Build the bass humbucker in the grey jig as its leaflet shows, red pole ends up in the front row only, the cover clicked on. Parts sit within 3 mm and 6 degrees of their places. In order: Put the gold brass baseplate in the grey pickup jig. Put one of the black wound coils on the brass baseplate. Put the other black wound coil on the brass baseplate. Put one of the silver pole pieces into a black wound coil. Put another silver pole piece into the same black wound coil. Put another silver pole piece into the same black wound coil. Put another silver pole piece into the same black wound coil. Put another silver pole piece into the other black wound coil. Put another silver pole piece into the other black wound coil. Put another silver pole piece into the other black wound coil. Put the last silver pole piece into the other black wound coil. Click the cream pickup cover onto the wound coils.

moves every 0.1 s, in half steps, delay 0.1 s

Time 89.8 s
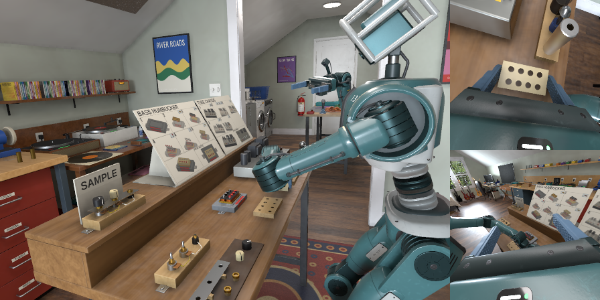C513 R576509547410513457456487589110e650572583 L553610546522580556593500463092e528561441

L488460494500496500500
L476454487499486498500
L466458479499476498500
L459472475497470499500
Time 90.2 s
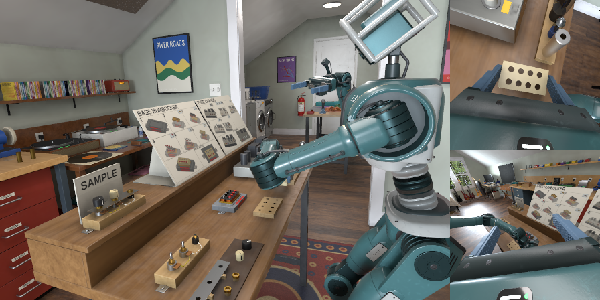C513 R576509547410513457456487589110e650572583 L550601544519580557595499469092e525557438

L457482474498464501500
L455490475497462499500e487488473
L455492475497462499500e490492474
L454492473497464499500
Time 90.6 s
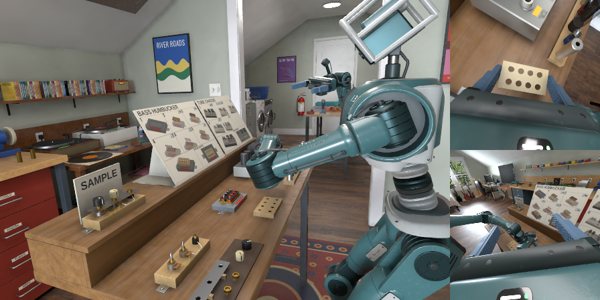C513 R576509547410513457456487589110e650572584 L540598539504581559600499495092e523555432

L455492470499464498500
L455494470499462498500
L455494470497462499500
L456492472497462499500
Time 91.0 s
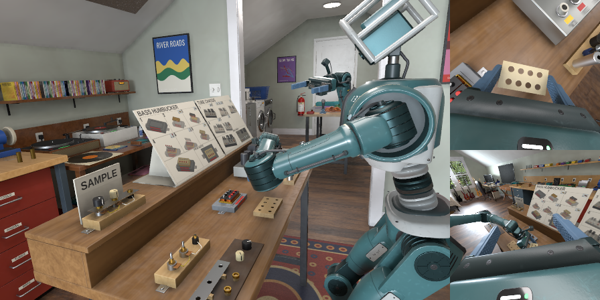C513 R576509547410513457456487589110e650572584 L531596533489581557597498523092e522556427

L455492470497462499500
L457492469499464498500
L457492469499464498500
L455492470499462498500
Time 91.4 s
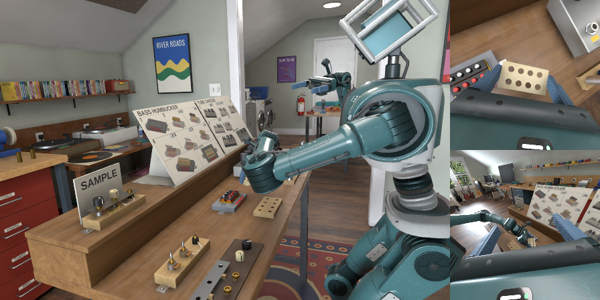C513 R576509547410513457456487589110e650572584 L521595526475582551588497548092e522556424

L455492470499462498500
L456494468499462498500
L456492468499462498500
L457492469497464499500
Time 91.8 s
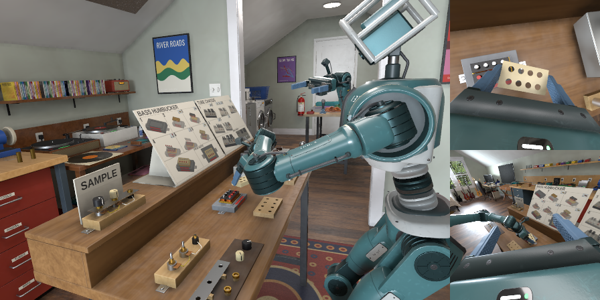C513 R576509547410513457456487589110e650572584 L512593520463583542571496571092e521556423

L459494469499464498500
L459494469499464498500
L461502470499468498500
L467510476500476500500
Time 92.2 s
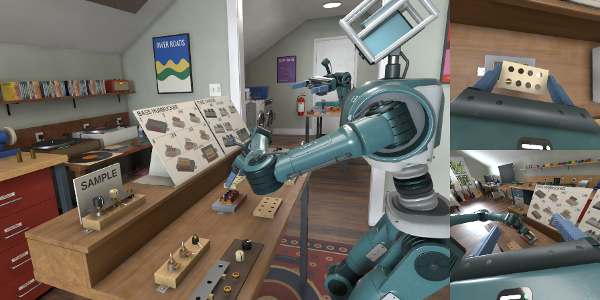C513 R576509547410513457456487589110e650572584 L502592513455584530549496587092e521555422

L476520482500486500500
L486524489500494500500
L495520494
L499510498
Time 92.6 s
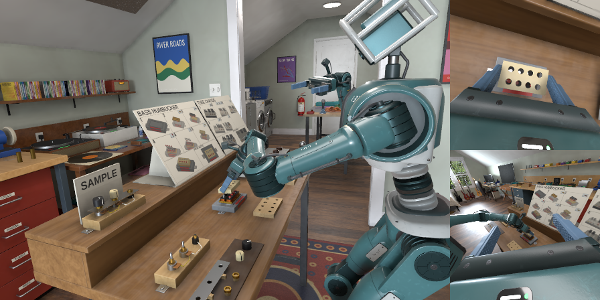C513 R576509547410513457456487589110e650572584 L498596510452584526541495591092e522557421

hold
hold
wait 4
L500502500
L498506501
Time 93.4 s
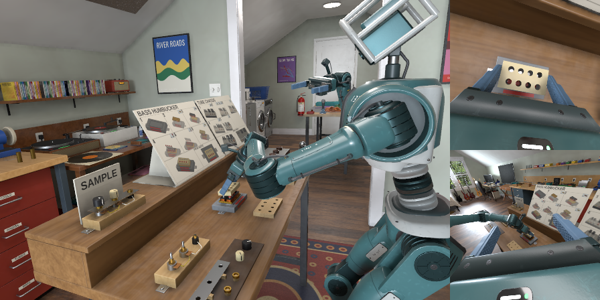C513 R576509547410513457456487589110e650572584 L498597510452584526541495591092e522557421

L498510501
L499512498501498502500
L499512498
L499512498
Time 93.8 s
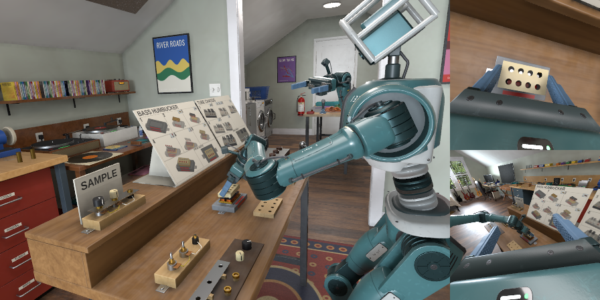C513 R576509547410513457456487589110e650572584 L498599510451584526540495591092e522558420

L500510500
L504506500
hold
L504500503
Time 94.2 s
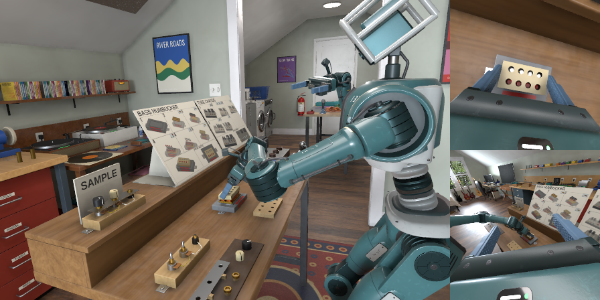C513 R576509547410513457456487589110e650572584 L498600510451584526540495591092e523559420

L504502503497500504500
L503504501496500511500
L501506502498500514500
L500508500500500509500e500498500
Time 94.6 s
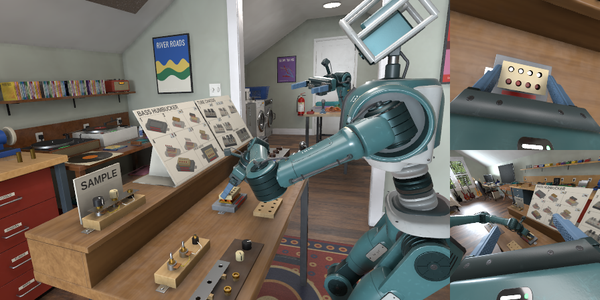C513 R576509547410513457456487589110e650572584 L499601510446581524541500591092e523560422

L499508498500500504500
L497506499
L499506498
L500504500
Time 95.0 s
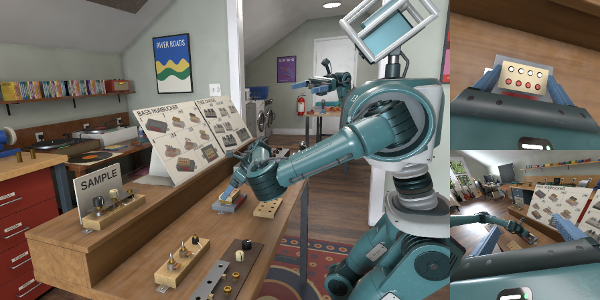C513 R576509547410513457456487589110e650572583 L498602510445580524541500591092e523559422

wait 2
L500504500
L500508500
L500514500
L500518500
L500524500
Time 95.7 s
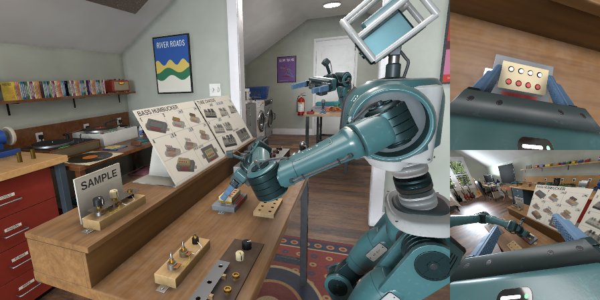C513 R576509547410513457456487589110e650572583 L498603510444579525541500591092e523560422

L500528500
L499532498
L499536498
L498502501500500500500
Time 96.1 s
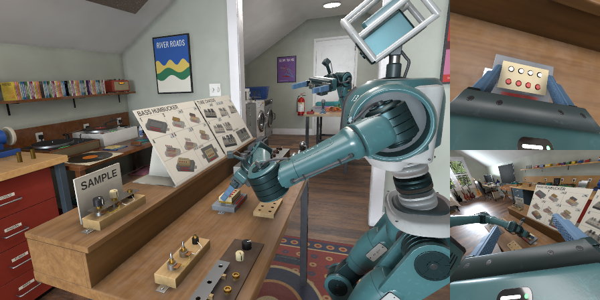C513 R577509547410513457456487589110e650572583 L498603510443578525540500591092e523560421

L498502501498500496500
hold
L500504500
hold
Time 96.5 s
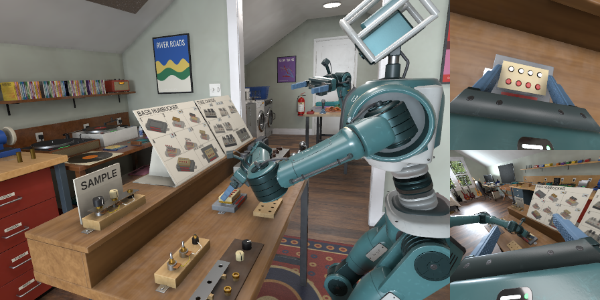C513 R576509547410513457456487589110e650572583 L498603510444579525540500592092e523560422

hold
L500500500500500500500
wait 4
L500500500500500500518
hold
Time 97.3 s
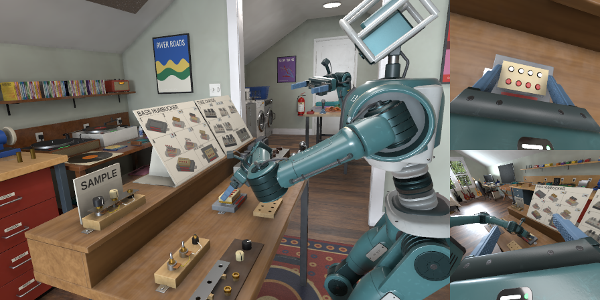C513 R576509547410513457456487589110e650572583 L498603510443579525540500592095e523560421

hold
hold
L500494500499500498500
L500478500
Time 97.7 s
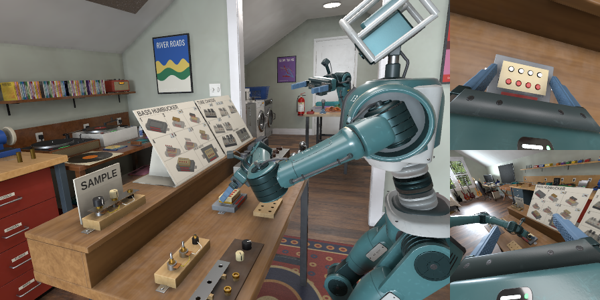C513 R576509547410513457456487589110e650572583 L498602510444579524540500592110e523560421

L499456494499502498500
L498434481
L493428461500504500500
L488438437500506500500
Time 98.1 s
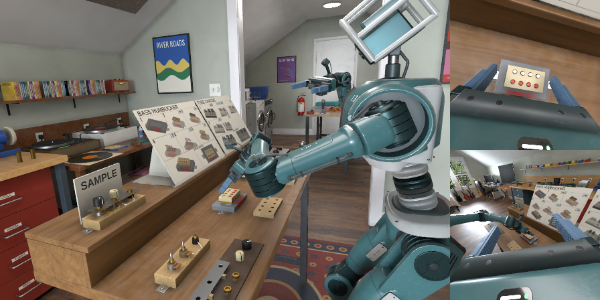C513 R576509547410513457456487589110e650572583 L498590506445579525542500591110e521555417

L484452415501508502500
L482460407501510502500
L482462407501512502500
L482464407500512500500
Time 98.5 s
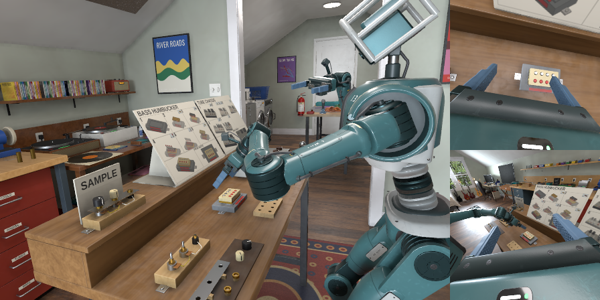C513 R576509547410513457456487589110e650572583 L494581487446578530549500587110e522549396

L482464407500510500500
L482464407501510502500
L483468408501510502500e545460404
L487480416501508502500
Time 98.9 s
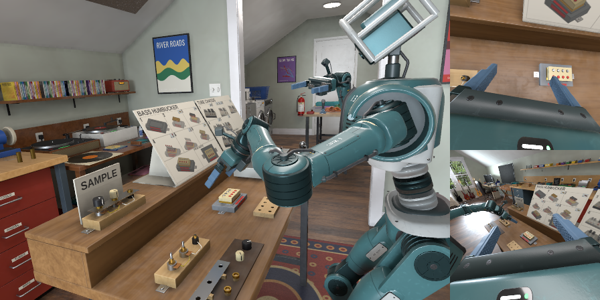C513 R576509547410513457456487589110e650572583 L490573467448578535555500583110e529542375

L489498434500506500500
L493516461
L495522485
L498514496
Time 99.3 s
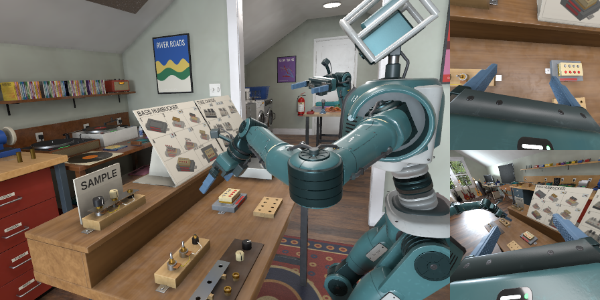C513 R576509547410513457456487589110e650572583 L489575458449578536558500582110e536539365

hold
L500500500500500500500
hold
hold
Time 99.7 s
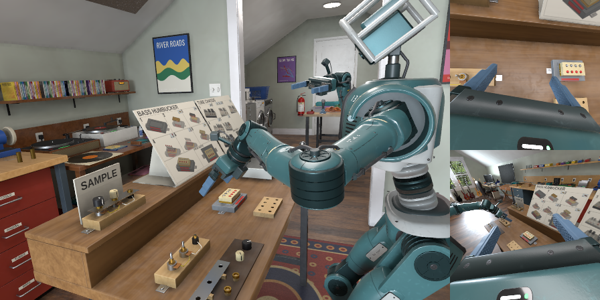C513 R576509547410513457456487589110e650572583 L489575458449578536558500582110e536539365

hold
hold
hold
hold
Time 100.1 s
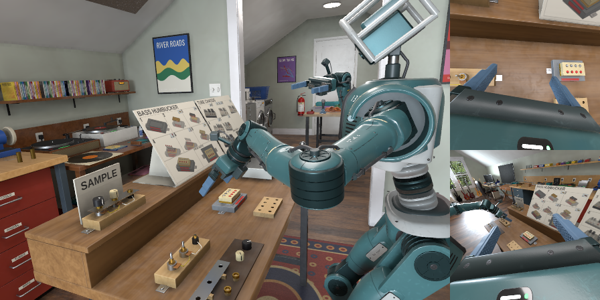C513 R576509547410513457456487589110e650572583 L489575458449578536558500582110e536539365

done
